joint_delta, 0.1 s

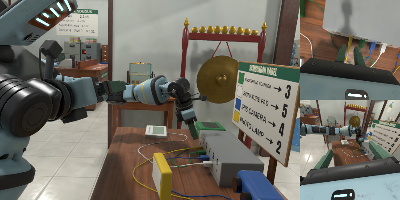R joints 75 29 -6 121 -80 71 -37, 475 -116 332, 19 98 -7, 93 -16 33, 110. L joints 109 33 -61 66 -123 86 35, 723 317 96, 36 7 -93, 17 -99 -1, 25. Torso joints 311. Camera 661 -599 428, -13 97 -21, 99 15 4

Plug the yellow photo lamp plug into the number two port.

L504547514618520564554500
